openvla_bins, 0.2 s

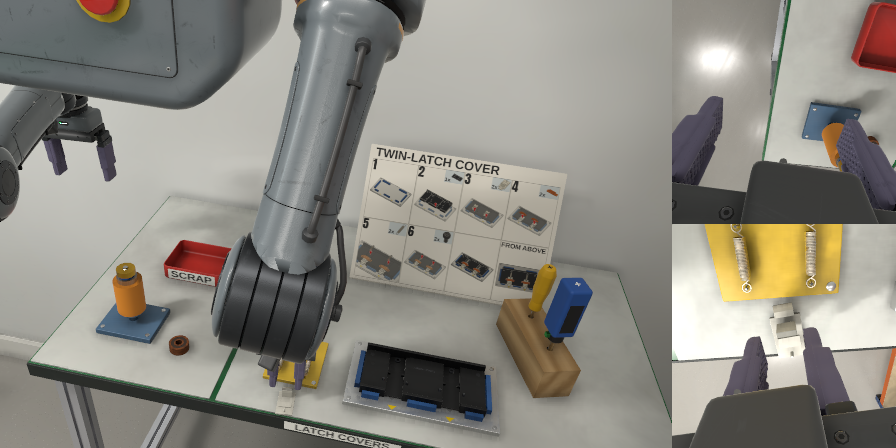R -84 261 960, -8 83 56, 99 11 -2, 32. L -486 -105 1096, -2 83 55, 98 13 -15, 94. Base. Camera 1614, 8 -82 -56

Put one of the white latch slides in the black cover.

129 133 132 128 128 128 86 128 128 128 128 128 128 255 128 128 128
